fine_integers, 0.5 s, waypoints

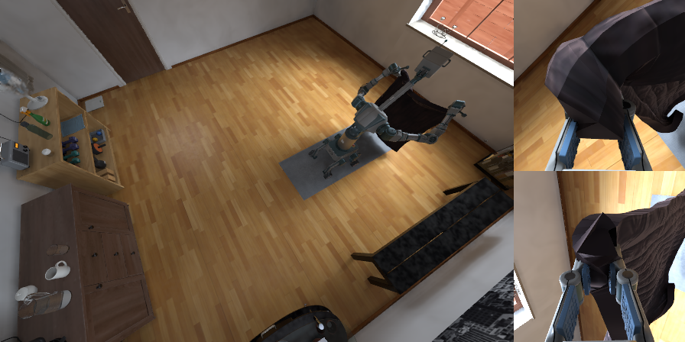R 747 -316 911, 66 -1 -75, -75 -8 -66, 14. L 749 327 885, 83 -12 -54, -43 -76 -49, 9. Base. Camera -1402 -633 2246, 14 38 -91, 91 -41 -3
74721,-31647,91134,-18799,17393,-7195,1398,74855,32683,88535,-23890,9668,-13587,922,0,0,0

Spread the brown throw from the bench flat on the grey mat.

74676,-31745,91388,-18843,17296,-7220,918,74830,32568,88750,-23855,9577,-13615,505,-971,1638,868
